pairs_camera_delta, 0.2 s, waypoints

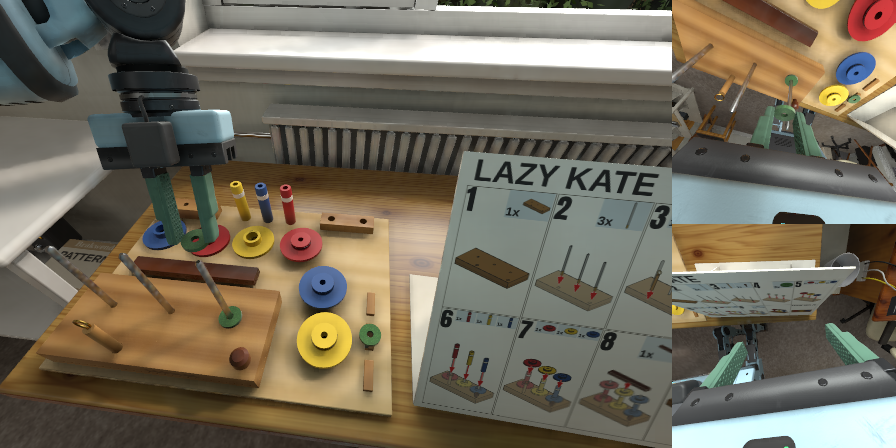R 410 -26 116, 0 69 72, 100 -3 3, 110. L -157 7 313, 4 93 37, 100 -6 5, 27. Base. Head -3 46. Camera 408, 0 -69 -72

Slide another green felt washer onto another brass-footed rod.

R: position x=+0 y=+0 z=+0 rotation rx=+0.0 ry=+0.1 rz=+0.0 | L: position x=-43 y=-2 z=-22 rotation rx=-0.2 ry=-0.4 rz=-0.1 grip=-2 | base forward=+0 left=+0 turn_left=+0.0 | head pan=-0.6 tilt=-0.5
